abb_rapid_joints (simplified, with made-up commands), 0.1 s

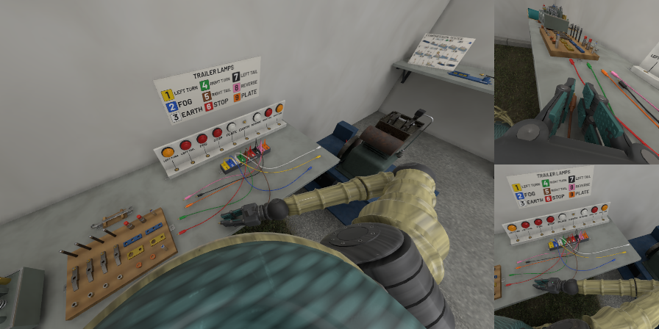R joints 29 71 101 137 -11 4 53, 422 -82 36, 36 87 -33, 93 -38 0, 17. Torso joints 701. Base. Head -26 49. Camera 120 -35 746, 59 -29 -76, -44 -90 0
MoveAbsJ [28.6,71.5,101.2,137.3,-10.9,4.4,53.0], v10, fine, tool0;
g_MoveTo 16.6;
Set_torso [700.7];
Set_base [0.0,0.0,0.0];
Set_head [-26.1,49.0];

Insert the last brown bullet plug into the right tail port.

MoveAbsJ [27.9,71.0,101.6,136.8,-11.2,4.4,52.9], v60, fine, tool0;
Set_head [-25.9,49.0];
